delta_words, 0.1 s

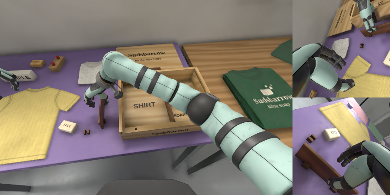R -186 447 295, 0 100 0, -99 0 -13, 36, tips 13 15 104, 18 64 105, 3 64 105. L -417 313 250, 0 100 0, -57 0 -82, 31, tips 13 -17 104, 17 -61 105, 4 -61 106. Base. Head 0 45. Camera 516, 0 81 59, 100 0 0

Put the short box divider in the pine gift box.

R down 5 near 1 open 1t500500500i500500499m500500500 L close 1t500500500i500500500m500501500 E500500
